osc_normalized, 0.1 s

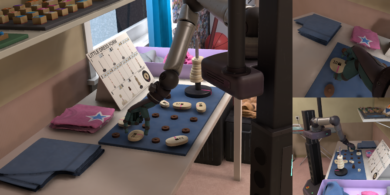R 285 383 46, -30 28 -91, 69 73 -1, 44, tips 15 6 124, 15 87 125, 6 44 74, -10 40 66, -22 39 59. Base. Camera -1131 863 783, 87 -33 -37, -38 -92 -7

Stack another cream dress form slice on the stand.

[0.001, -0.002, -0.013, 0.004, -0.004, 0.007, 0.21, 0.000, 0.007, 0.000, -0.001, -0.010, 0.000, 0.000, 0.000, 0.000, 0.000, 0.000, 0.000, 0.000, 0.000, 0.000, 0.000, 0.000, 0.000]
